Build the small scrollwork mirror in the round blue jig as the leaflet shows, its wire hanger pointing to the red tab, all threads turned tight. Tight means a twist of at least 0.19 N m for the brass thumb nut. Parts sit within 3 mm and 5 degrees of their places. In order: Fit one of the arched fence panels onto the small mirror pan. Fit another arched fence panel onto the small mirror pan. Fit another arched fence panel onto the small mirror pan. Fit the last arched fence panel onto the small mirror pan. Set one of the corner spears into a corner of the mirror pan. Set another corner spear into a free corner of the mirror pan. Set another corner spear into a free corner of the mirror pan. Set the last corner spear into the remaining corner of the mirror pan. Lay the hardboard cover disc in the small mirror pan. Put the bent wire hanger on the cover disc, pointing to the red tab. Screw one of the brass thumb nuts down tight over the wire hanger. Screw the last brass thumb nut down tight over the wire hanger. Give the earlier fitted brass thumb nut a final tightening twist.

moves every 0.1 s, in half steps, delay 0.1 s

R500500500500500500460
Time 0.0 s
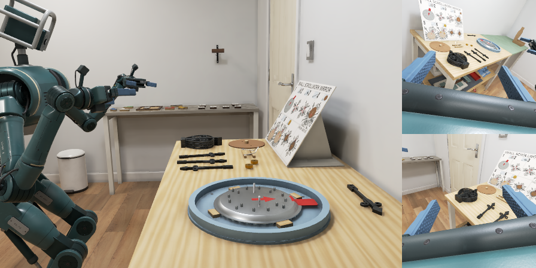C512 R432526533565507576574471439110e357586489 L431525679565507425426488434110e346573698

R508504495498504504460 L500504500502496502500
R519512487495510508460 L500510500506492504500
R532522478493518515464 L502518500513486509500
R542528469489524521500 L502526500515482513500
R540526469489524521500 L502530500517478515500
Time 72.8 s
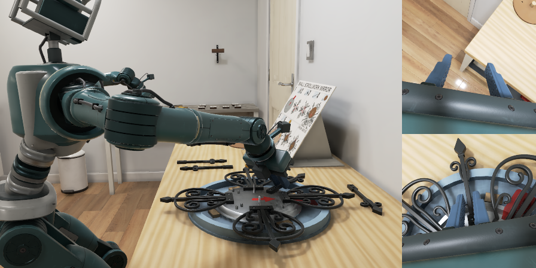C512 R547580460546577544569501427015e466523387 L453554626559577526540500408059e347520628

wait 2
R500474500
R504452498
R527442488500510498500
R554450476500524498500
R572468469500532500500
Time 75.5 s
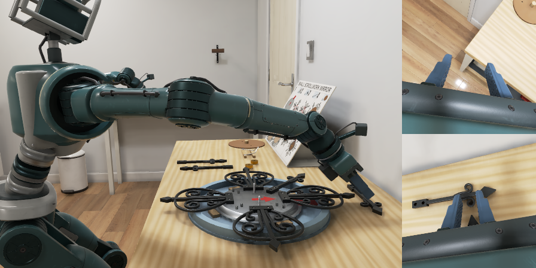C512 R592583439565576498496500400025e490521412 L453554626559577526540500408059e347520628

R502520500
R500508500
hold
hold
hold
R500502500500502500475
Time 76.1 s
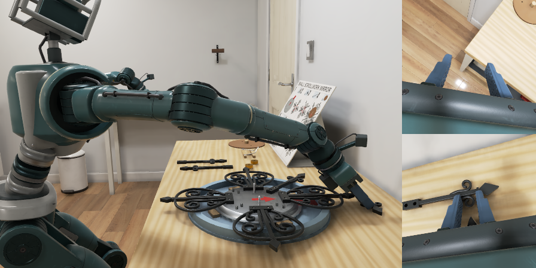C512 R593586439565576498496500400025e491522413 L453554626559577526540500408059e347520628

hold
hold
hold
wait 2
R500482500
R496460500e493480490
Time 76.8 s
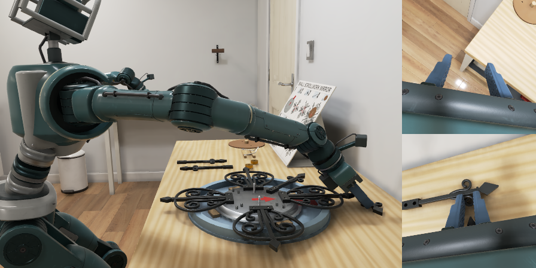C512 R593586439565576497495500400016e491521413 L453554626559577526540500408059e347520628

R482436499500502500500e482470475
R464424497500504500500
R443436494500508500500
R425454493500512500500
R413476492500512500500
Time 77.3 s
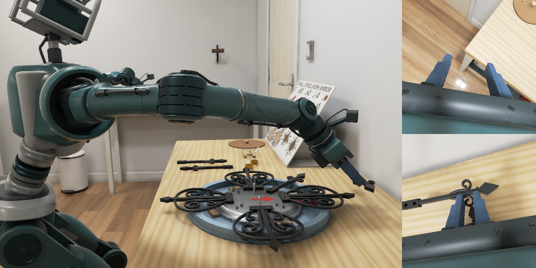C512 R583570438566575494491500400016e482516401 L453554626559577526540500408059e347520628

R407490491500512502500
R403498491500514502500
R405500493500514500500
R407502493500514500500
R413502492500512500500
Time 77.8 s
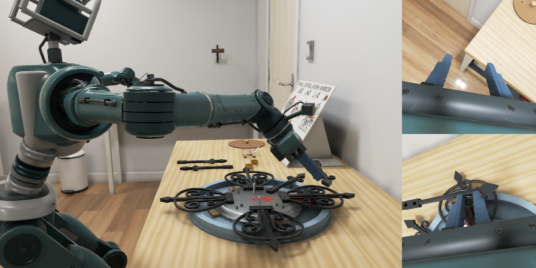C512 R557567436565575486479500402016e468521389 L453554626559577526540500408059e347520628

R427502493498510502500
R449502494498508502500
R474502496
hold
hold
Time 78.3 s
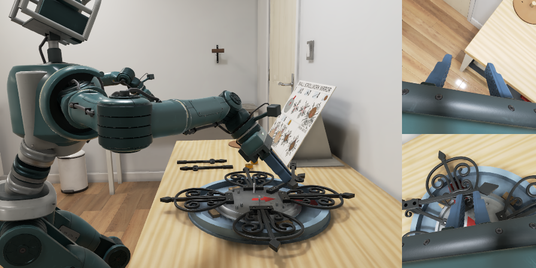C512 R543567435563575482472500404016e463523385 L453554626559577526540500408059e347520628

hold
B500501498
B501505492
B503511483
B505516474
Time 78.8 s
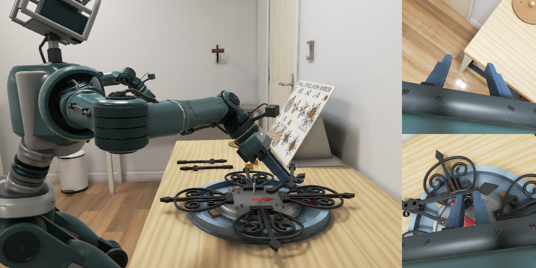C512 R541567433562576480470500405016e459523386 L455554626560577524538500407059e350520631

B507521467
B509526460
R500500502 B510530454
B511532449
B512534447
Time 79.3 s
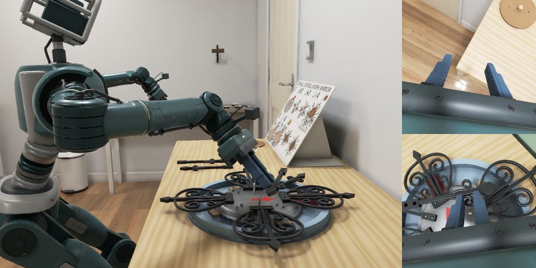C512 R527567425559575470455499411016e439523391 L473554629563577514522500403059e370520650

B512535445
B512535445
B512534446
B511532449
B510530452
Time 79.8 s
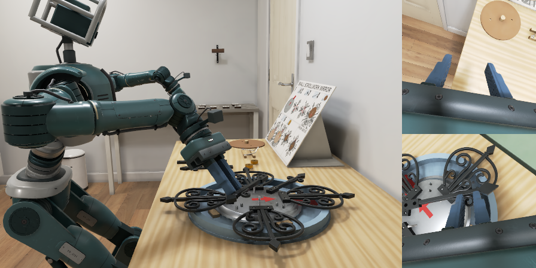C512 R507567417551576459438499422016e414523402 L496554628564577501502500400059e399520670

B509527457
B507523464
B506518471
B504513480
B502507488
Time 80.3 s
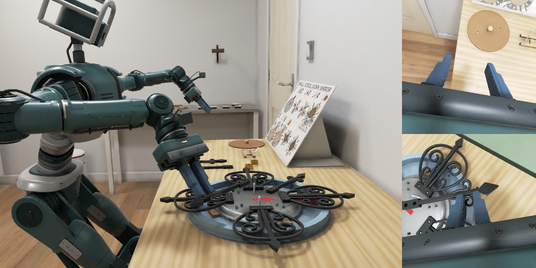C512 R494567414546576453429499430016e400523411 L510554625564577493489500401059e419520678

hold
hold
hold
hold
R500514500
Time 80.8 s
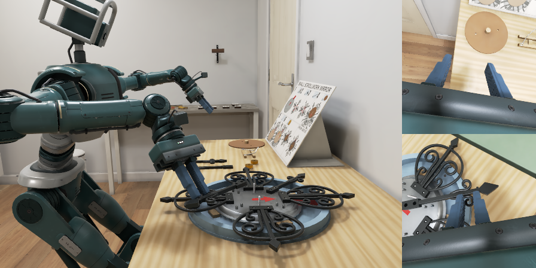C512 R493567414545576453428499431016e399523411 L510554624564577493489500401059e420520679

R500530498
R498538496
R498536498
R500532500
R500528500
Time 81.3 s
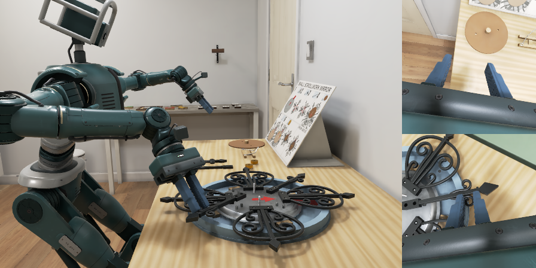C512 R493576413545576452428499431016e399524411 L510554624564577493489500401059e420520679

R500524500
R500520500
R500510500
hold
hold
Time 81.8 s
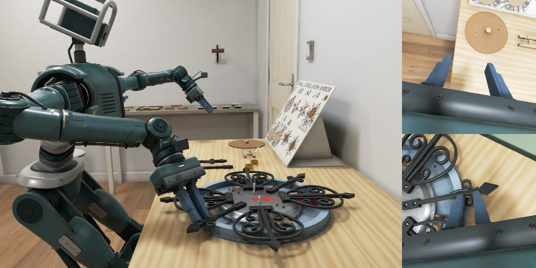C512 R493580413545575453428500431016e400524411 L510554624564577493489500401059e420520679

R500500500500502500510
R500500500500500500507
hold
hold
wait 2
R504478504
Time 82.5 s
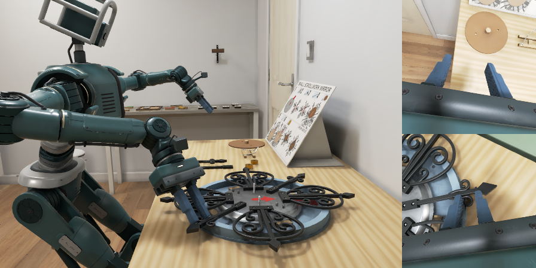C512 R492580413545575452428499431022e400524411 L510554624564577493489500401059e420520679

R505456510
R502444530500494500500
R502446558502488502500
R502464584502482502500
R505486598502478502497
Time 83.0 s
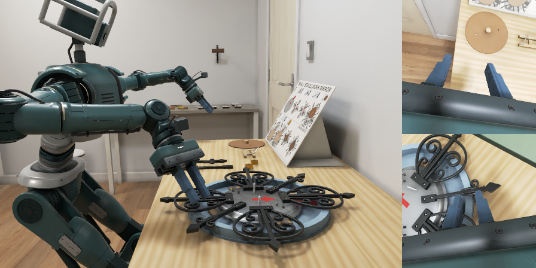C512 R493569422548576456432500426023e402522411 L510554624564577493489500401059e420520679

R517498601502476504500
R529500602502474504500
R535502602502476504500e575470515
R533502602504476504500
R529498600502478502500
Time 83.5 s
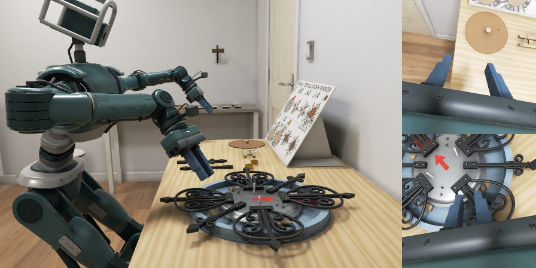C512 R500568450554578469451499413020e420516414 L510554624564577493489500401059e420520679

R523502603502478504500
R515502603502478504500
R512500605502478502500
R503500604502480502500e569480543
R500500606502480504500e570478549
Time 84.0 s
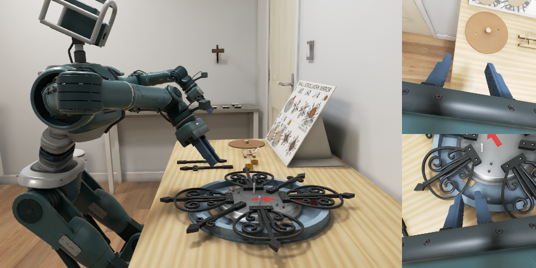C512 R504568481557580482471499404020e440512424 L510554624564577493489500401059e420520679

R493500605502478504500e564482554
R489500605500478504500
R483500603500478502500
R477504602502478502500
R471512598502476504500e548496561
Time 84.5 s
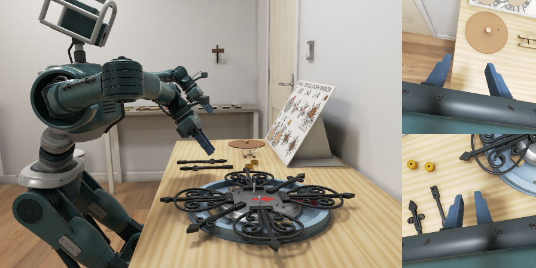C512 R501568507557582493489499401020e457509440 L510554624564577493489500401059e420520679

R468520590500478504500e544498559
R472530558500484502500
R480534526
R490522505502496502500
R496508500
